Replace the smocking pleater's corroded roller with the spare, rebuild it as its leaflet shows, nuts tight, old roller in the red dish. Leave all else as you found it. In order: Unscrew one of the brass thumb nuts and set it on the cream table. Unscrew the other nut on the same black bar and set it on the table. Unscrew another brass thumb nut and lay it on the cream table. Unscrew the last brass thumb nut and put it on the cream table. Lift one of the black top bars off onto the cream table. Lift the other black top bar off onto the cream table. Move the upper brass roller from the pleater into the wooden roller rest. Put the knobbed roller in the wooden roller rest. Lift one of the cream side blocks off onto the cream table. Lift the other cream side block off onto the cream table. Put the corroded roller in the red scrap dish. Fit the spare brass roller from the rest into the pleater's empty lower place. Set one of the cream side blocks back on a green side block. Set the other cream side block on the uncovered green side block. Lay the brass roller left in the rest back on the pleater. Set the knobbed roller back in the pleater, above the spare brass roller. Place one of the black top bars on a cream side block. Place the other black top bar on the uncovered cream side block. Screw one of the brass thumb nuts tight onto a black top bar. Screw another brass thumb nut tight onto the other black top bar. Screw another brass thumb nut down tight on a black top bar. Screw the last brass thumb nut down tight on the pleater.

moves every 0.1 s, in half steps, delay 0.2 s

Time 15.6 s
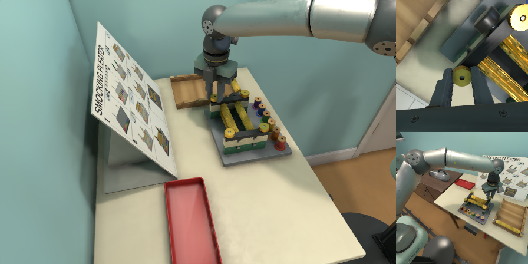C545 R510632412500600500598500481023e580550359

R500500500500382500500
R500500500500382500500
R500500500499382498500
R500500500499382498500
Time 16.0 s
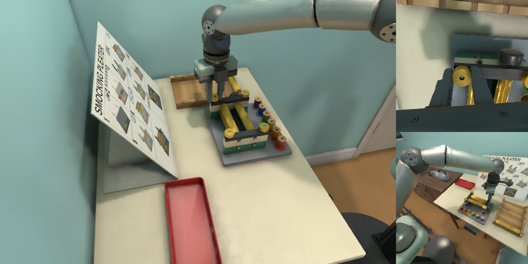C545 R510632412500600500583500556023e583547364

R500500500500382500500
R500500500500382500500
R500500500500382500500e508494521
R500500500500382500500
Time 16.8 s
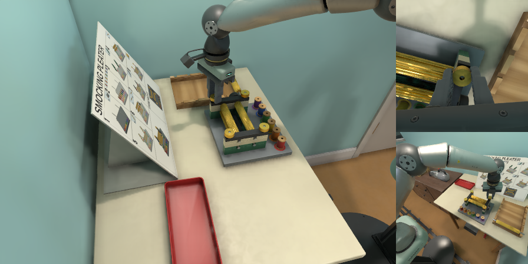C545 R510632412500600500427500568023e588544376

R501500502500382500500
R501500502500382500500
R501500502500382500500
R501500502500382500500
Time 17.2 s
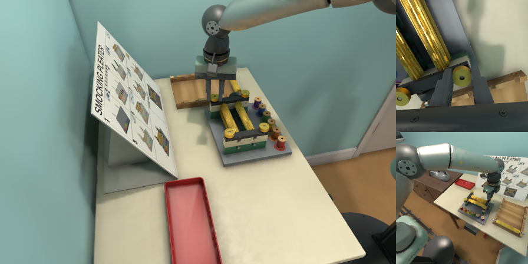C545 R510632412500600500401500485023e590543382

R500500500500384500500
R500500500500392500500e507502516
R500498500500432500500
R500500500500476500500
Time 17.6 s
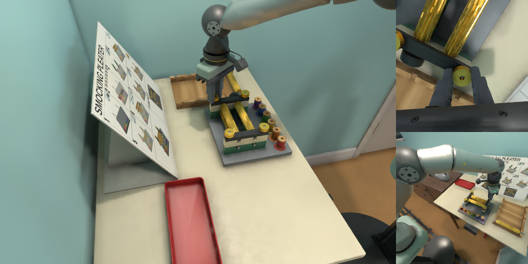C545 R510632412500600500453500412023e592544388

hold
hold
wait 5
R500502500500550500512
R500502500500600500500
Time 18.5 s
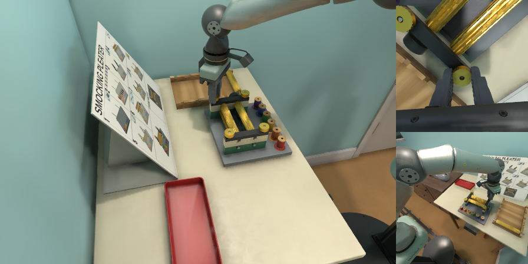C545 R510632412500600500457500410023e592544388

R500502500500616500500
R500502500500618500500
R500502500500618500500
R500502500500618500500
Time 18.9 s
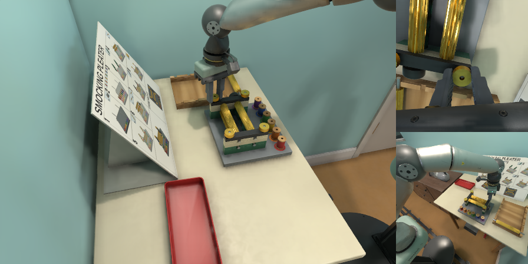C545 R510632412500600500405500470023e591543383

R500500500500618500500
R500500500500618500500
R500500500500618500500
R500500500500618500500
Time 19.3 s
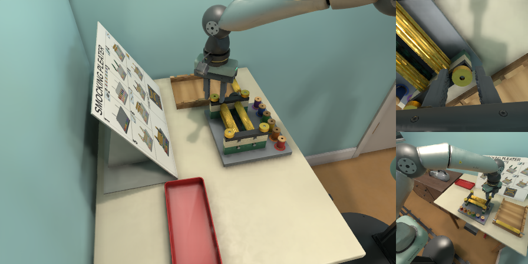C545 R511632412500600500417500556035e588543377

R500500500499618498500
R500500500499616498500e483510468
R500500500500618500500
R499500498500618500500
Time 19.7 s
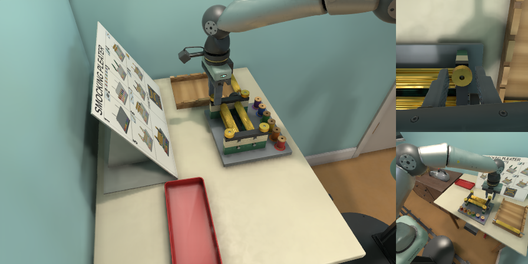C545 R510632412500600500503500600035e586545371

R500500500500618500500
R500500500500618500500
R500500500500618500500
R500502500500616500500
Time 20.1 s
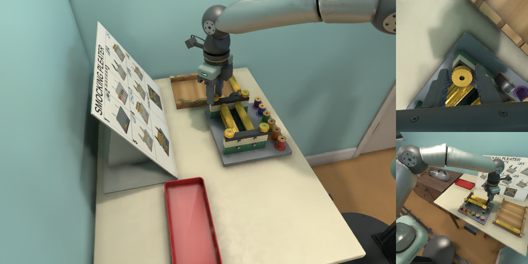C545 R511632412500600500580500560035e583547365

R500500500500616500500
R501500502500618500500
R500502500500618500500e485522474
R499500498500618500500
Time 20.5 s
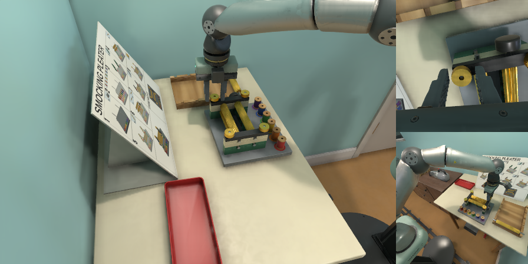C545 R511632413500600500599500486035e581549360

R500498500500618500500
R501500502500602500465
R500502500500518500500
R500500500500428500500
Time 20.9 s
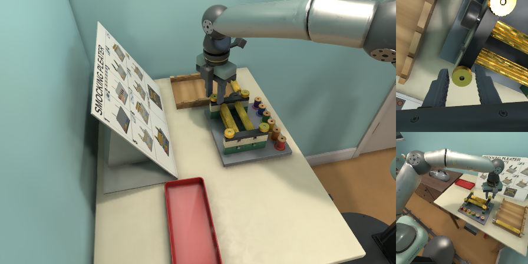C545 R511632412500600500554500416025e578553356

R500500500500388500500
R500500500500382500500e509486518
R500500500500382500500
R499500498500382500500
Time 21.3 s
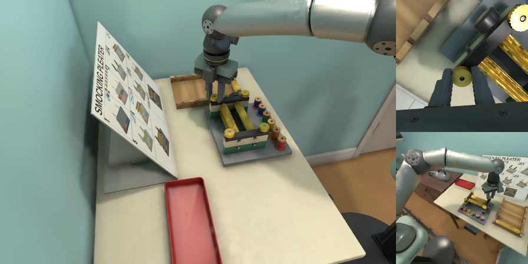C545 R510632413500600500598500481025e580551359

R500500500500382500500
R502500499500382500500
R502500499500382500500
R502500499500382500500
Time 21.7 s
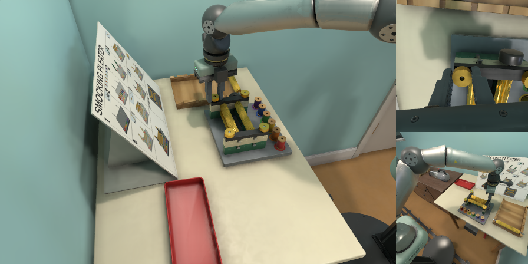C545 R510632413500600500583500556025e583547364

R502500499500382500500
R502500499500382500500
R502500499500382500500e508494521
R503500501500382500500
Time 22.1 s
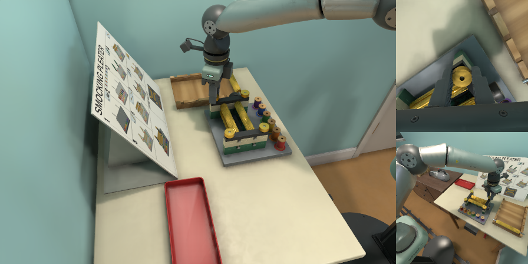C545 R510632412500600500508500600025e586545371

R503500501500382500500
R503500501500382500500
R501500502502382499500
R501500502500382500500
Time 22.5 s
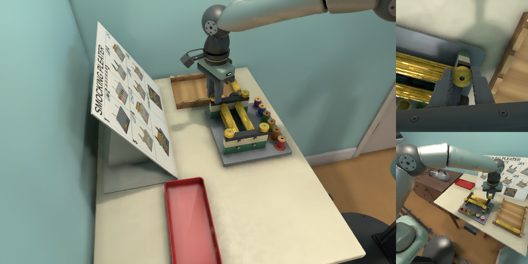C545 R510632412500600500420500560025e588544376

R501500502500382500500
R501500502500382500500
R501500502500382500500
R501500502500382500500
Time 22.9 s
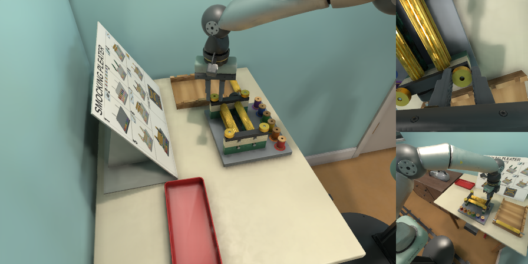C545 R510632412500600500403500474025e590543382

R501500502500382500500
R498500501500390500500
R498500501500432500500
Re501498497
